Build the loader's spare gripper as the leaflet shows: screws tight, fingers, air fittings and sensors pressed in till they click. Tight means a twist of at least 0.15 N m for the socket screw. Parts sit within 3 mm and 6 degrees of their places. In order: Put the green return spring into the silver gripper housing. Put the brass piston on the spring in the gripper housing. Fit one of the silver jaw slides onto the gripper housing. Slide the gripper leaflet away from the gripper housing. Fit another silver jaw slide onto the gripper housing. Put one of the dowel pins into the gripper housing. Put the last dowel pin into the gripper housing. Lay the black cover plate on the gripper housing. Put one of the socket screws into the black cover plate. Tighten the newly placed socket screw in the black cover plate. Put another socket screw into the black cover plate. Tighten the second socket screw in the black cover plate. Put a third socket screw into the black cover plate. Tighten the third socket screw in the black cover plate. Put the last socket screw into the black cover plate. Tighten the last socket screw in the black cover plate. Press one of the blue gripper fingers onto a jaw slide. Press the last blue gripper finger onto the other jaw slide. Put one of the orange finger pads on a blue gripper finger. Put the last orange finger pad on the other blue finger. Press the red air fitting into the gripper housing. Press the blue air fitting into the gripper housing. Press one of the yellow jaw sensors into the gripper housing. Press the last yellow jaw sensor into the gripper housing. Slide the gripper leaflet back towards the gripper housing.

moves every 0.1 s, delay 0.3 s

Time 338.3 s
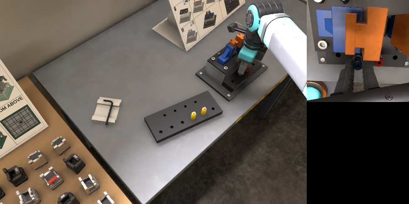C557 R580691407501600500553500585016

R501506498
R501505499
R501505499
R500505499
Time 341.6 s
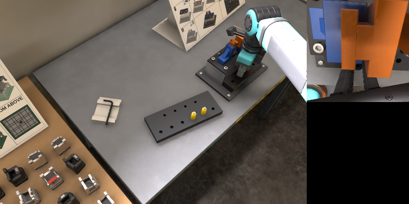C557 R580694407500600500553499585025

R501485499
R501474499
R500470498
R497472495
R488478486
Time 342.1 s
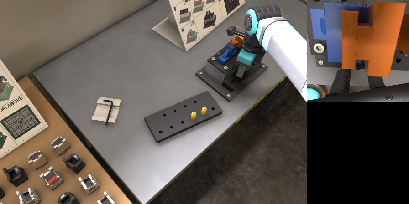C557 R580692407500600500553499585026

R477483475
R465488463
R456492454
R452495450500501500500
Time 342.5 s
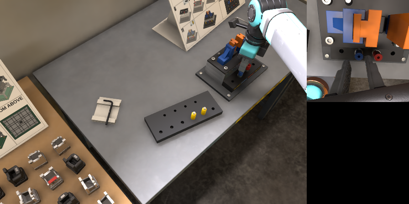C557 R579684405500600500554499584026

R450498448
R451500448
R452502449
R457505454500501501500
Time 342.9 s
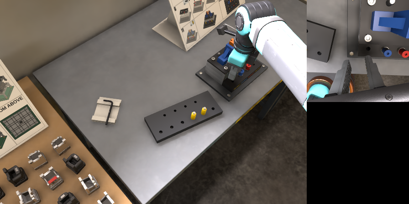C557 R565682391501600501554499584026

R463508461
R475511473
R485512484
R494509493
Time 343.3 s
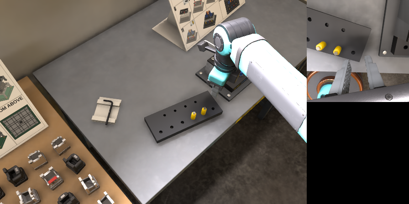C557 R551682377501600501555499584026

hold
hold
hold
R500500498
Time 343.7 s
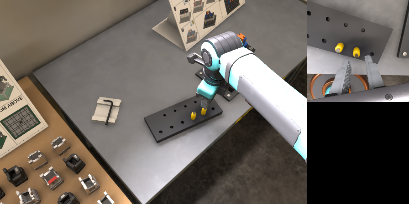C557 R544687370501600501555499583026

R500507498
R500514498
R500521499
R500524499
R501523499
